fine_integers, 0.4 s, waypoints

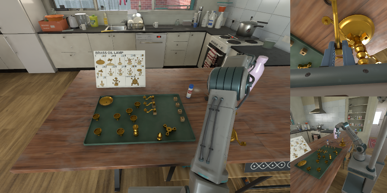R 549 -309 1055, -18 12 -98, -58 -81 0, 13. Base. Camera 9 149 1542, 76 0 -65, -1 -100 0
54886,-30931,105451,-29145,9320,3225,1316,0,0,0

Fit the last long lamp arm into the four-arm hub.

50538,-35311,105034,-25374,16381,2566,0,3,-4,6
